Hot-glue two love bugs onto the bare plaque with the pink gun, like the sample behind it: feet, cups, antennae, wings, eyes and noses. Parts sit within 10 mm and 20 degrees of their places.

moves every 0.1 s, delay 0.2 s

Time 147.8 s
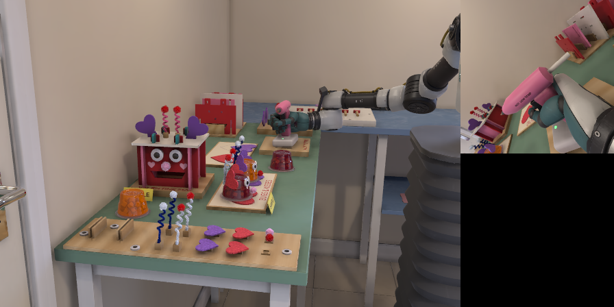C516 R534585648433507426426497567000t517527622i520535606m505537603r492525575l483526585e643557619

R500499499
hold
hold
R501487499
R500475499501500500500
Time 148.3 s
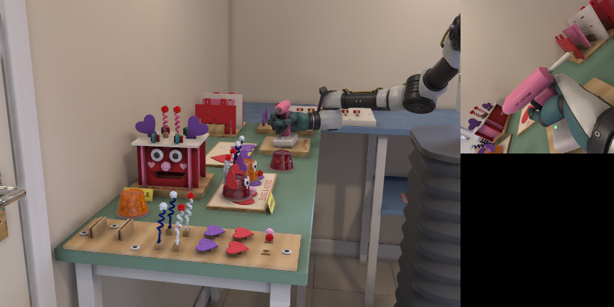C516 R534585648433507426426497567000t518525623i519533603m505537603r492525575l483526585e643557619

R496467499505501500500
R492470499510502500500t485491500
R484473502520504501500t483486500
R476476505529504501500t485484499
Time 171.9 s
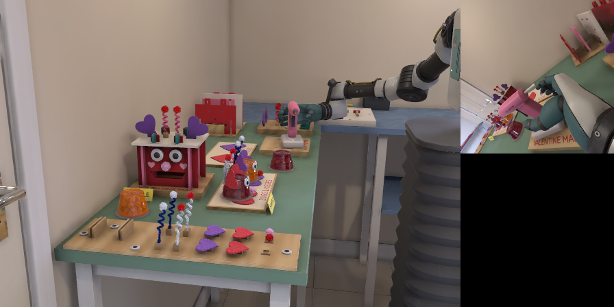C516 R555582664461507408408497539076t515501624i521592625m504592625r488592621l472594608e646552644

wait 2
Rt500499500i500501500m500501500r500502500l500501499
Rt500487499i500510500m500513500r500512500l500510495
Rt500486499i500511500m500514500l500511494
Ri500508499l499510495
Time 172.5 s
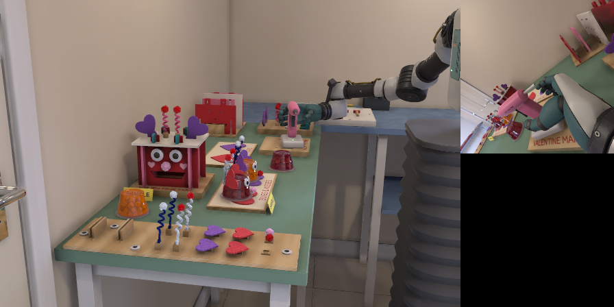C516 R554582664461507408408497539076t515501624i521592625m504592625r488593621l472593608e646552644

Ri500504498r500504500
Rr500503500
hold
hold
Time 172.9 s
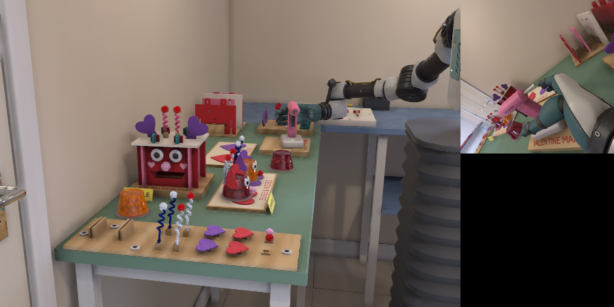C516 R554582664461507408408497539096t515488623i521603625m504606625r487606622l472604602e646552644

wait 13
R495501486500501500500t500510502i500492500m500489500r500489500l501492504
R491504473i500491500m500488500r500488500l501491505
R487505463500501500500t500508501m500489500r500489500l500492504
R486503463t500504500l500499501
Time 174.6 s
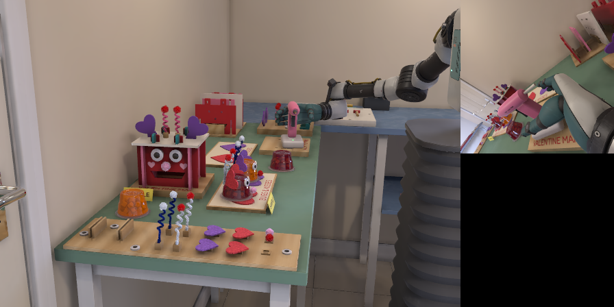C516 R554582663461507408408497539096t515490624i521600626m504603626r488604622l472603603e646552644

R486502465t500503500l500498501
R487501469t499500500
R491501477t500507501i500496500m500498500
R494499484t500502500i500499500m500499500
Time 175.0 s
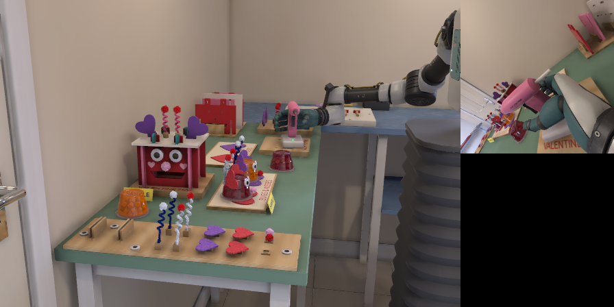C516 R548585649460507409408497540078t515499625i521593626m504593626r488593622l472595607e652556641

R497499492t500507500i500497500m500498499
Rt500513500i500493501m500496500l500499500
Rt500498499i500502500m500501500l500499500
Rl500501500
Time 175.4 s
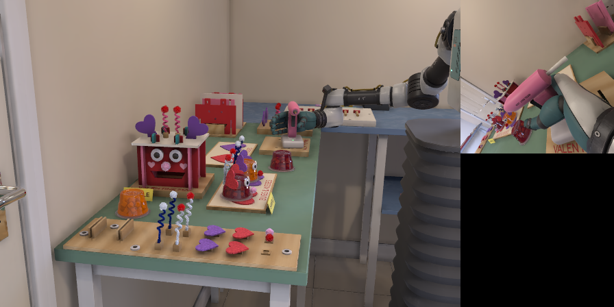C516 R546585643460507409408497540072t515503625i521590626m504591625r488593622l472594607e653558641

hold
Rt501502500i500482500m500486500r500485500l498492502
Ri502489502m499489502r498485501l497483505
Ri502492502m498492503r498482499l497483504
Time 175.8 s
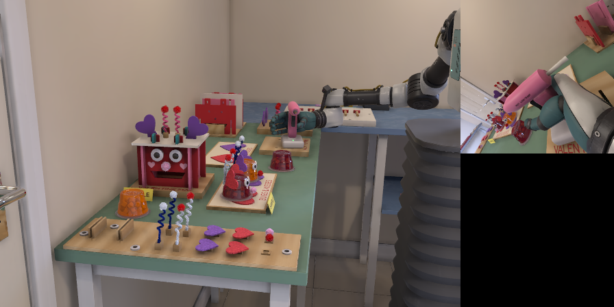C516 R546585643460507409408497540074t515503624i521592626m504592625r488593622l472595607e653558641

Ri501492501m499492502r499483497l499483502
Ri500489500m500490501r501483496l501484501
Ri499488500m501488500r502484495l504485499
Ri499489499m501488499r502485493l505485498
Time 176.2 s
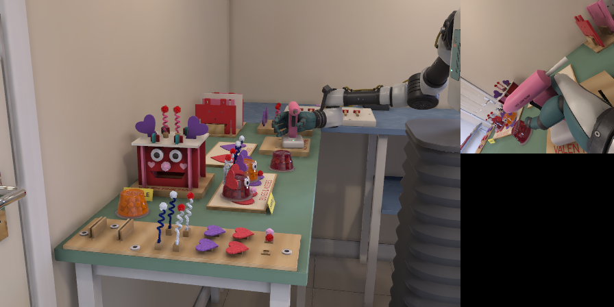C516 R546585643460507409408497540057t516507624i523578628m503579628r486571621l469574612e653558641

Ri499488498m501487498r502485492l506486497
Ri499488498m500487497r502486491l506486495
Rr502487490l506487494
Rr501488490l505487493
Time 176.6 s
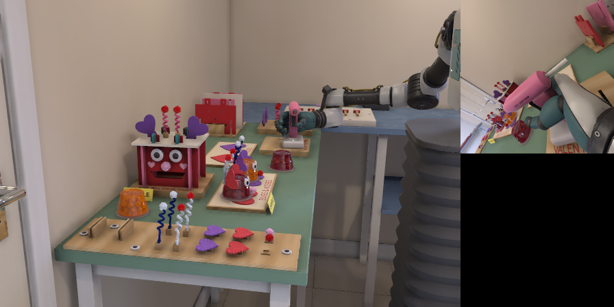C516 R546585643460507409408497540041t516507625i522562627m504563627r488550613l474555610e653558641

Rr501489489l505488492
Rr501490488l505490493
Rr501491488l505490491
Rt502521499i500495497m501487492r501496491l501503500
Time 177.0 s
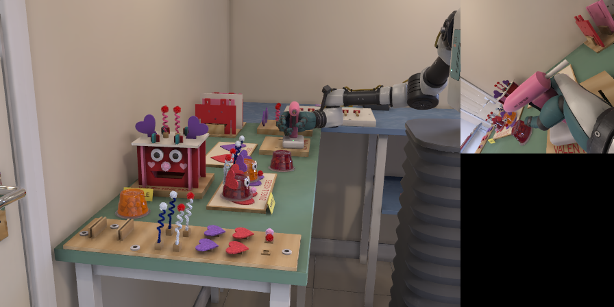C516 R546585643460507409408497540032t516507625i521554626m504555625r490532598l480536601e653558641

Rt503529498r501495489l503499496
Rt502526498i500495497m502490492r501497490
Rt501517498i500495496m501496494r500498491l504499497
Rt498502501i499495497m500497495r500500494
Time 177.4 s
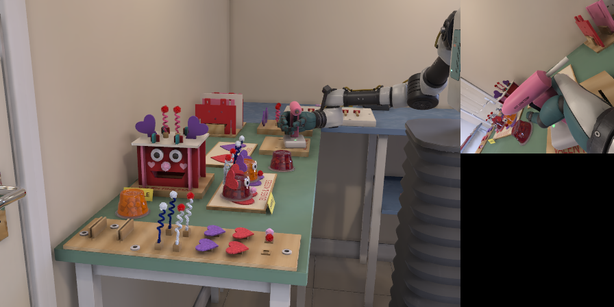C516 R546585643460507409408497540004t518528624i521549623m504543618r492525584l480532597e653558641

Rt496489502i499495496m500497495r500501494
Rt494477501i499495496m500498495r500500493
Rt494468498i500496496m500498495r500500492
Rt498481498i500497496m500499495r500500492
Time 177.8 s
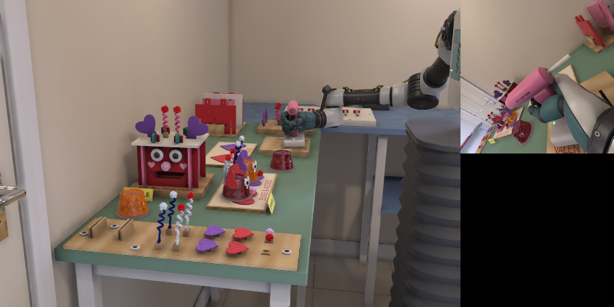C516 R546585643460507409408497540000t516526625i520543618m505539611r492525578l481532595e653558641

hold
hold
R501486499
R500474499501501500500
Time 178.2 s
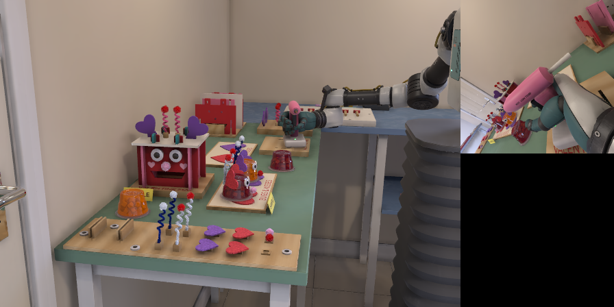C516 R546585643460507409408497540020t513503624i520539614m505537605r492524575l482532595e653558641

R496470498505501501500t502517501i500497495m501499498
R491478497510501503500
R481486496520500507500i500497495
R470492495528501511500i500497495
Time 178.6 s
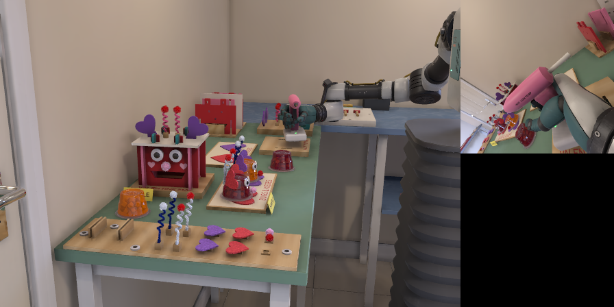C516 R545579644459509409409496541016t514507624i520538612m505537604r492524574l482532595e655553643

R460498493534501514500i500497495
R454504491537501515500i500498496
R449507488539500514500
R446508484540500513500
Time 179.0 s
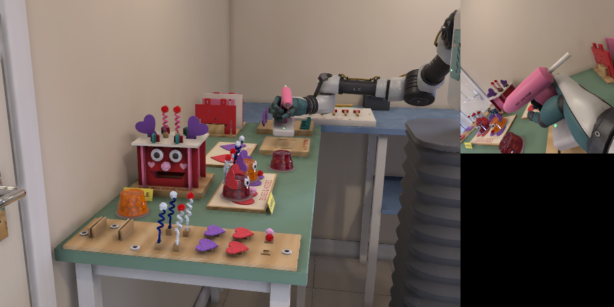C516 R535577642456531416411472536000t515520625i520534605m506536603r492524574l482532595e649556642

R443508482540499513500
R442507481540499513500
R444508480539499512500
R448508480536499511500
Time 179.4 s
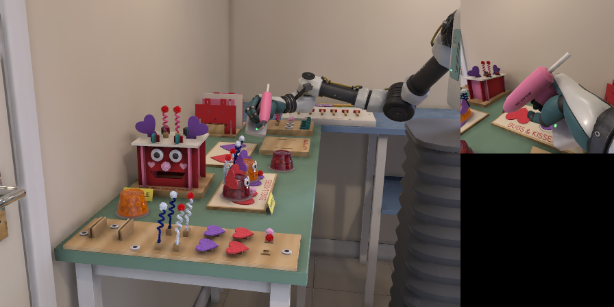C516 R515582638448559439419443513000t515520625i520533603m506536603r492524574l482532595e631566631

R459507482529498509500
R472505486521498506500
R487502491512499503500
R496499496
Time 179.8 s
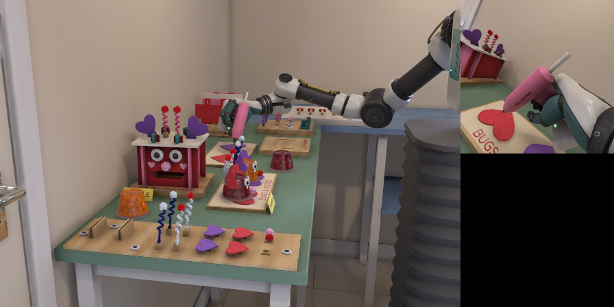C516 R493586632438573470430432480000t515520625i520533603m506536603r492524574l482532595e609567617

hold
hold
hold
Rt494501499i499499495m500498494
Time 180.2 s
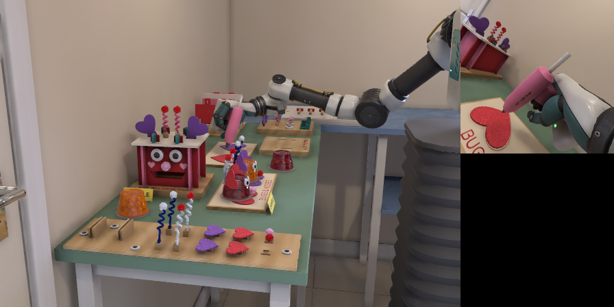C516 R490587631437573474431432475000t515520625i520533603m506536603r492524574l482532595e608567615

hold
Ri500499495m500499495
Ri500499495m499499496
Rt499500500i500499494m499499494
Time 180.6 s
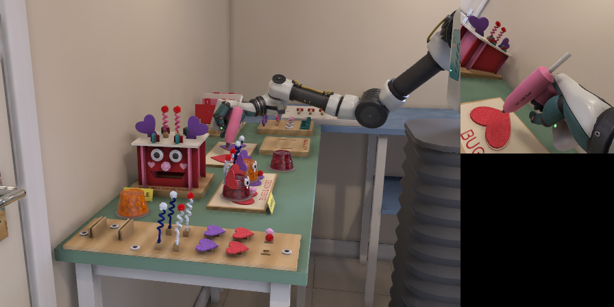C516 R490587631437573474431432475000t510521624i519532598m506535598r492524574l482532595e608567615

Rt495501499i500498494m499499493
hold
hold
Rt499500500i500500502m501499503
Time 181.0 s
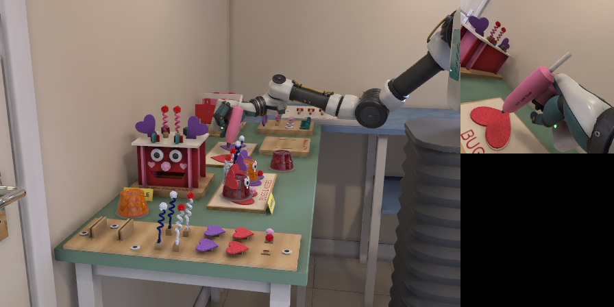C516 R490587631437573474431432475000t507521623i519532594m505535594r492523574l482532595e608567615

Rt501500500i500500504m502498504
Rm502497503
Ri499499500m502497501
Rt500501500i499498497m501498498
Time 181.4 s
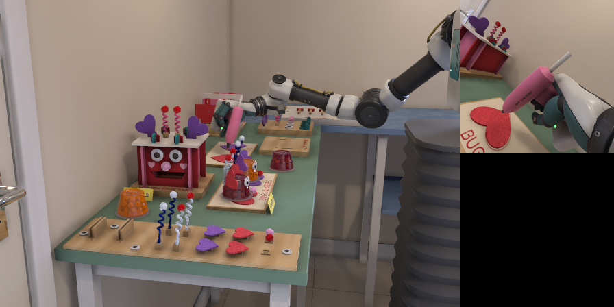C516 R490587631437573474431432475000t506521623i520532598m506534599r492523574l482532595e608567615

R501500500t496501499i499498494m499500495
R500505502501500499500
R500509503i501500498m498502498
R500510502501500499500t500501500m498502499
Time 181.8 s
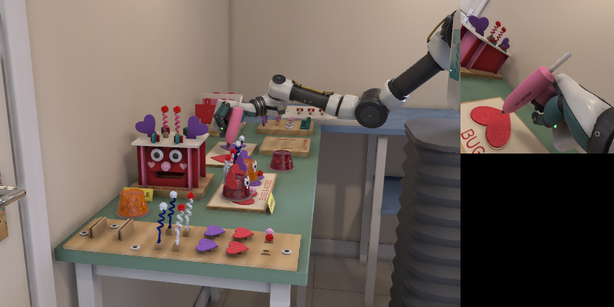C516 R490588631437574475431432475000t503522622i519531595m506533596r492523574l482532595e607567616

R500507501t501500500i502501499m499502498
R500504500t502500500i501500498
R501501499m501499498
Rt498500500i499498497m502497499l501500500
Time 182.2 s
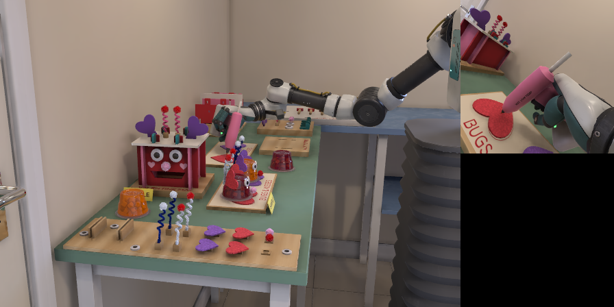C516 R490592632438574475430433474000t503522622i520532596m505536596r492523574l482532595e606566615

hold
hold
Ri499499494m499497492
R501497499i499497492m499494488
Rt500501500
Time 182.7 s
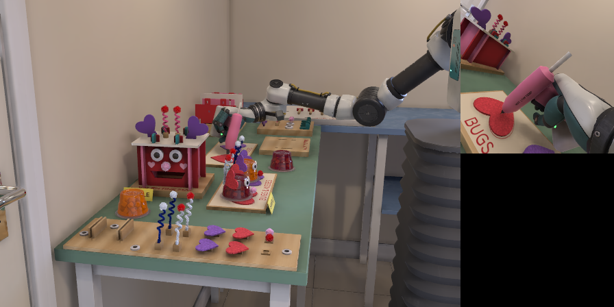C516 R490593632438574475431433474000t502522622i520532595m506535596r492523574l482532595e606566615

Ri499498496m500495492
Rt501502500
hold
Ri500499498l501499499
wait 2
Ri500499494m500496490
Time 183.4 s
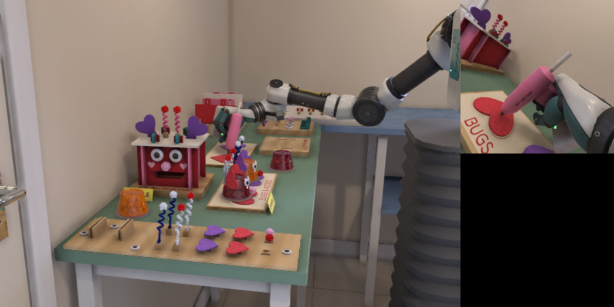C516 R490593632438574475430433474000t502522622i519530592m505533592r492523573l481531595e606565615

Rm500495488
hold
hold
Ri500500497
hold
Rt500502500
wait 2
